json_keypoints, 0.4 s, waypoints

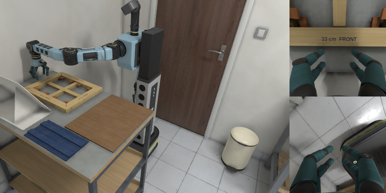R 150 -281 373, -1 0 -100, -83 56 0, 20, tips 19 -18 131, 19 18 131, -19 18 131, -19 -18 131. L 520 503 900, -2 -1 -100, 0 100 -1, 65, tips 19 40 131, 19 -41 131, -19 -40 131, -19 40 131. Base. Camera -766 1330 1634, 39 -75 -53, -86 -50 8
{"right": {"points": [150.6, -280.8, 492.9, 166.4, -291.9, 372.8, 133.5, -269.7, 373.0], "thumb": [18.6, -17.9, 131.3], "index": [18.6, 18.0, 131.3], "middle": [-18.6, 18.0, 131.3], "ring": [-18.6, -18.0, 131.3]}, "left": {"points": [522.6, 504.7, 1020.2, 520.2, 545.6, 899.7, 520.0, 460.8, 900.7], "thumb": [18.5, 40.5, 131.1], "index": [18.6, -40.6, 131.2], "middle": [-18.6, -40.4, 131.1], "ring": [-18.6, 40.4, 131.2]}, "base": [0.0, 0.0, 0.000]}

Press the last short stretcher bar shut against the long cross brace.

{"right": {"points": [150.1, -280.9, 493.0, 166.2, -291.9, 372.9, 133.2, -269.6, 373.0], "thumb": [18.6, -18.0, 131.3], "index": [18.6, 18.0, 131.5], "middle": [-18.6, 18.0, 131.5], "ring": [-18.6, -18.0, 131.5]}, "left": {"points": [523.7, 505.2, 1018.8, 523.9, 547.5, 898.7, 523.7, 462.7, 898.8], "thumb": [18.6, 40.6, 131.1], "index": [18.6, -40.8, 131.2], "middle": [-18.6, -40.7, 131.1], "ring": [-18.6, 40.7, 131.2]}}
